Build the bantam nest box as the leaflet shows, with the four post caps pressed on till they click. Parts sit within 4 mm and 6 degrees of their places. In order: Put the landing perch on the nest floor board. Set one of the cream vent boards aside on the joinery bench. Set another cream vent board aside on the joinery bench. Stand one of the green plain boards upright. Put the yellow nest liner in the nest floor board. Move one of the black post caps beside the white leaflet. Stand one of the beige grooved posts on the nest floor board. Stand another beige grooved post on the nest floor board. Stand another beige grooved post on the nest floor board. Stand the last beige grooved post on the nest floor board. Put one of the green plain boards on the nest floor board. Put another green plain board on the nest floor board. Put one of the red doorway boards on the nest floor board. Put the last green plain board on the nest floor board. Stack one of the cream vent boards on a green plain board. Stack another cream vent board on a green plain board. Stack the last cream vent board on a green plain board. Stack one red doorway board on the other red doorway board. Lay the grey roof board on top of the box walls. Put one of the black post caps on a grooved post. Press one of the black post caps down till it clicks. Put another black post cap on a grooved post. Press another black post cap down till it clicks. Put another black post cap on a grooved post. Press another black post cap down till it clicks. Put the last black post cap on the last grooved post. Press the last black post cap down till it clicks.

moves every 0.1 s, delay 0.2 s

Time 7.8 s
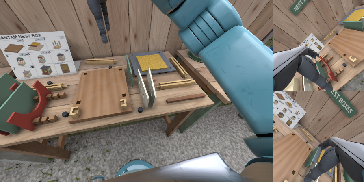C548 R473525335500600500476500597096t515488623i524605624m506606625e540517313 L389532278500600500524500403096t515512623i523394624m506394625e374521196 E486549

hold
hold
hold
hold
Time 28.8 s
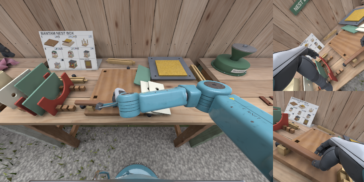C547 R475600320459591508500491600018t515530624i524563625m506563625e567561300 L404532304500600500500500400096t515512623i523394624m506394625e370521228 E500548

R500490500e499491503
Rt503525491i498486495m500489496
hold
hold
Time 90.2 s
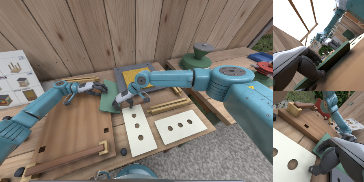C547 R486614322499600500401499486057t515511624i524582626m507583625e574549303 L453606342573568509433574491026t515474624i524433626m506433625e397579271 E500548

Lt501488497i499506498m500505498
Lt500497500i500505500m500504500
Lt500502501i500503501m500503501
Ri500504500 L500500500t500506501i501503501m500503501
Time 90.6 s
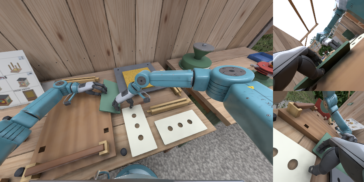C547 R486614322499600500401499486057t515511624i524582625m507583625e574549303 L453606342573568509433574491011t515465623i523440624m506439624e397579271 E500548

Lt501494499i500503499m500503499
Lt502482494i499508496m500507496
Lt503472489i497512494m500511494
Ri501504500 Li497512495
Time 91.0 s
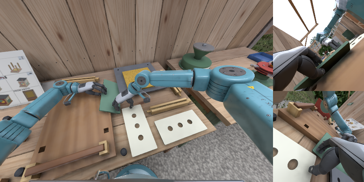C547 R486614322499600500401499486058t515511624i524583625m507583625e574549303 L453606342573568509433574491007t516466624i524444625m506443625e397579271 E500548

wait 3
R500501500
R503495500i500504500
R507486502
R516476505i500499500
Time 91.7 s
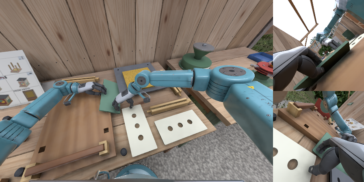C547 R486614322499600500401499486058t515511624i524583625m507583625e574549303 L453607342573568509433574491004t516463623i523444625m507444624e397579271 E500548

R524472508i500497500e521482498
R528471509
R528473509
R523479507
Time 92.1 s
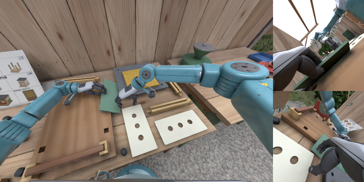C547 R492606324500600500401500486059t515511624i524585625m507583625e580544302 L453606342573567509433574491004t516463623i523444625m507444624e397579271 E500548

R517485505
R509492503
hold
hold
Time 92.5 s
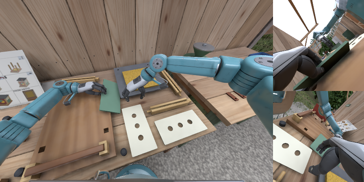C547 R502597327499600500401500486058t515511624i524584625m507583625e588539300 L453606342573567509433574491004t516463623i523444625m507444624e397579271 E500548

L500494498500497500500
L499486495500494501500e482495484
L499481494500493503500e478490481
L501480494500493505500e479487484
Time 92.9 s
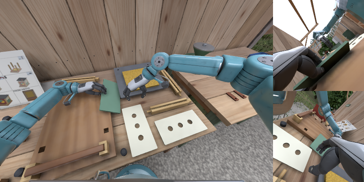C547 R503596327500600500401500486058t515511624i524584625m507583625e589539300 L453606342573567510433574490004t516463623i523444625m507444624e396579269 E500548

L505483497499494508500t502478491m498511495
L508487500497496511500
L509490502496497512500
L510491503496497513500
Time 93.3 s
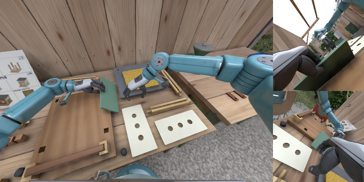C547 R503596327500600500401500486058t515511624i524584625m507583625e589539300 L454598340566573517429568483003t516461623i523443625m507443624e388574263 E500548

L510491502497498513500
L510491502497498513500
L510493503496498513500
L510494503496499513500
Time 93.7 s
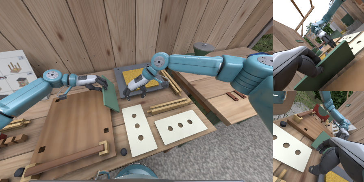C547 R503596327500600500401500486058t515511624i524584625m507583625e589539300 L457595341551585515418553477003t516461623i523443625m506443625e385567266 E500548

L511495503496499512500
L511496504497499512500
L511497504497500512500
L511498504497500512500
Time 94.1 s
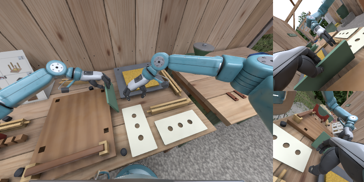C547 R503596327500600500401500486058t515511624i524584625m507583625e589539300 L461593342534594510411535472003t516461623i523443625m506443625e387561272 E500548

L511498504496500512500
L511498504496500511500t502480491i498514494m500512493e514487519
L510499503497500510500
L508499503498500508500
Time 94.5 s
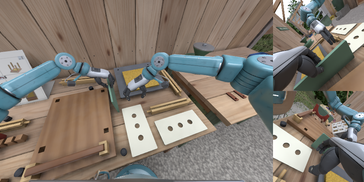C547 R503596327500600500401500486058t515511624i524584625m507583625e589539300 L465593344517598506406518471003t516461623i523443625m506443625e392557280 E500548

hold
hold
hold
hold
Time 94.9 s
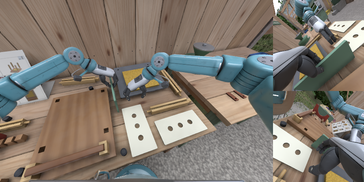C547 R502596327500600500401500486058t515511624i524584625m507583625e589539300 L468592345506600502405506470003t516462623i523443625m507444624e396553285 E500548

L501502500500500501500
L501505500499500501500
L500507500
L500506500
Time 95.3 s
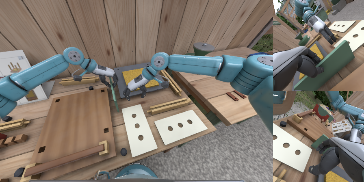C547 R503596327500600500401500486058t515511624i524584625m507583625e589539300 L468593345505600502405506470003t516462623i523443625m507444624e396554285 E500548

L500503500500500501500
L501501500t501484494i499510496m499509495
Lt500495499i500503499m499503499
L500501500t500501500i500499500m500499500
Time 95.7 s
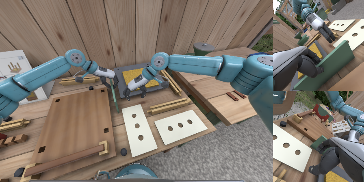C547 R503596327500600500401500486058t515511624i524584625m507583625e589539300 L468595345504600501405505470003t516462623i523443625m507444624e397554285 E500548

Lt500501500i499499500m500499500
Lt500501500i499498500m500498500
Lt500502500i500498500m500498500
Lt500505500i500495500m500494500
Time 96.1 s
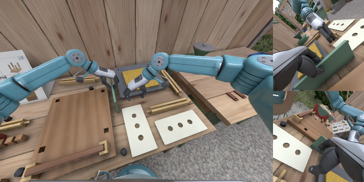C547 R503596327500600500401500486058t515511624i524584625m507583625e589539300 L468595345504600501405504470007t516464623i523442625m507442625e397554285 E500548

Lt500506500i500495500
Lt500505501i500496500
hold
hold
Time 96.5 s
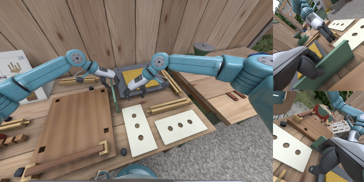C547 R503596327500600500401500486058t515511624i524584625m507583625e589539300 L468595345504600501405504470017t515469623i523437625m507436625e397554285 E500548

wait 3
R500492500t500499500i500501500m500501500 L500491500
R500482500 L500482500
R500471500 L500473500
R500464500e501479499 L500470500t500503500i501497500m500497500
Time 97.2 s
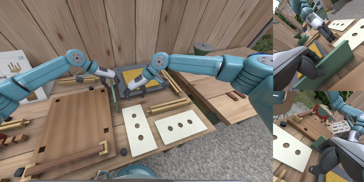C547 R502595327500600500401500486058t515511624i524584625m507584625e589539300 L468594345504600501405504470020t515471624i523435625m507436625e397554285 E500548

R500460500e499476499 L500464500t500509500i501491500m500491500
R500461500 L500463500t500514500i500486500m500486500
R500469500 L500469500t500517500i500484500m500484500
R500479500 L500478500
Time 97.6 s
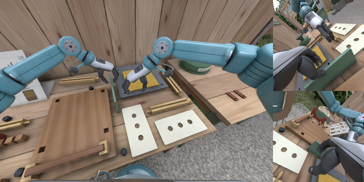C547 R503581327500600500401500486059t515510624i524584625m507584625e589531300 L468581345504600501405504470027t515474624i524432625m507432625e397549287 E500548

R500489500 L500488501
hold
L500500500
hold
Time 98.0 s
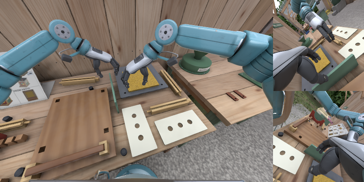C547 R503571327500600500401500486059t515510624i524584625m507584625e589527300 L468572345504600501405504470058t515490624i524417625m507417625e398545288 E500548

hold
B500498505
B502494518
B505488535
B508483550
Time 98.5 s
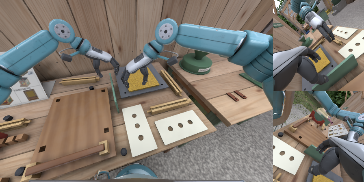C547 R503571327500600500401500486059t515510624i524584625m507584625e589527299 L468572345504600501405504470059t515491624i524416625m507416625e398545289 E500548

B509479560
L500500500 B509478563
B509480559
B508484548
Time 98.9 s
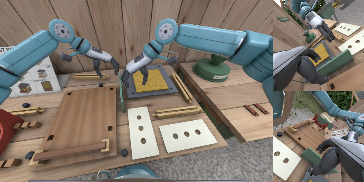C547 R503571327500600500401500486059t515510624i524584625m507584625e590527297 L468572345504600501405504470059t515491624i524416625m507416625e398545290 E500548

B505489533
B502495515
hold
hold
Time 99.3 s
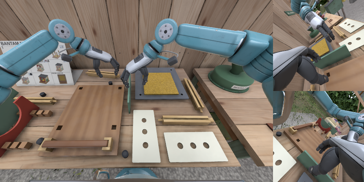C547 R503571327500600500401500486059t515510624i524584625m507584625e589527299 L468572345504600501405504470059t515491624i524416625m507416625e398545288 E500548

hold
hold
R500500500
hold
hold
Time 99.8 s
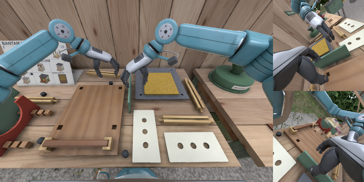C547 R503571327500600500401500486059t515510624i524584625m507584625e589527300 L468572345504600501405504470059t515491624i524416625m507416625e398545288 E500548

R505502503500504500500 L503500502499496499500
R512504507499508501500 L507500505499492499500
R519505511498512501500 L512500508499488499500
R524507515498516501500 L516500510498484498500
R526508516498518502500 L518500511497482497500
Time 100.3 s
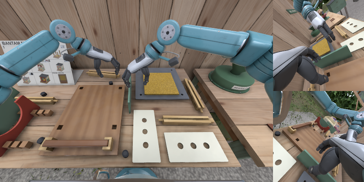C547 R505572328499600500400499491059t515510624i524584625m507584625e591527299 L469572346505600500406505465059t515491624i524416625m507416625e398545289 E500548

R527509516498518502500 L518500511497482497500
R527508516498518501500e521499488 L519500512498482498500
R527508516498519501500e518497489 L520500513498481498500
R527508517499519502500 L521499514498481498500
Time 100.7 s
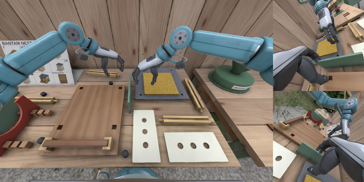C547 R515575335496600497401497516059t515510624i524584625m507584625e600529295 L476572350508600498418506443059t515491624i524416625m507416625e402544291 E500548

R527509517498519502500 L522500514498481497500
R527509516498518501500 L523500515498482497500
R526509516498518501500 L523501515498482497500
R526508516498518501500 L523502515498481498500
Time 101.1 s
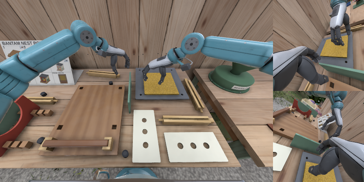C547 R526579341493600495409495542059t515510624i524584625m507584625e607529290 L485572356512599498436506423059t515491624i524416625m507416625e408543295 E500548

R527508516498519502500 L523506515497481498500e526495510
R528508516499519502500 L523510514497481498500
R527509516499519501500e508498493 L522513513498482498500
R527509516498518501500e506496494 L520519513498482497500
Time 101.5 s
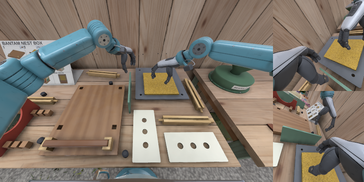C547 R537582348489599494424496565059t515510624i524584625m507584625e613530286 L495573362516599497459504409059t515491624i524416625m507416625e419541300 E500548

R526508517498518501500e505498495 L519525512498481497500
R527508517498519502500 L518530511498481498500
R527509515498519502500 L517535510498482498500
R527508516498518501500 L514538510498484498500
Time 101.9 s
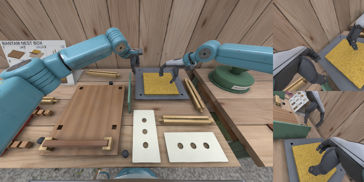C547 R548586355486599495444496583059t515510624i524584625m507584625e616529283 L503580368520598499485502401059t515491624i524416625m507416625e430543303 E500548

R526508516498518501500 L512539507498487498500
R527509516498519501500 L508534504499491499500
R527509516499519501500 L504526502
R527508516499518501500 L501514501
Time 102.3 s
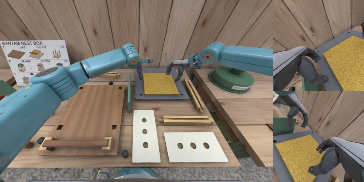C547 R559589362482598496468498595059t515510624i524584625m507584625e617530282 L510596372523597500508498400059t515491624i524416625m507416625e442551303 E500548

R526509516498518502500e497500503
R524513515498517501500
R521517513499515501500 L500500500
R515522508499510501500 L500500500500499500500
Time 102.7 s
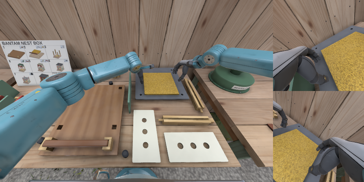C547 R571593369479598498495500600059t515510624i524584625m507584625e617531283 L511603372523597501512498401059t515491624i524416625m507416625e444554302 E500548

R508522504500505500500 L500500500
R502513502500502500500
R500505501
R500500500
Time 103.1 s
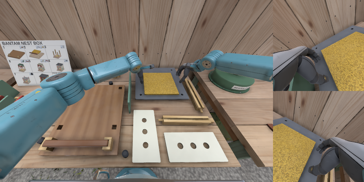C547 R577601373478598500510502599059t515510624i524584625m507584625e615534284 L511603372523597501513498401059t515491624i524416625m507416625e445554302 E500548

hold
hold
R500505499 L499506500
R500511499501500499500 L499512499501501500500e498503500
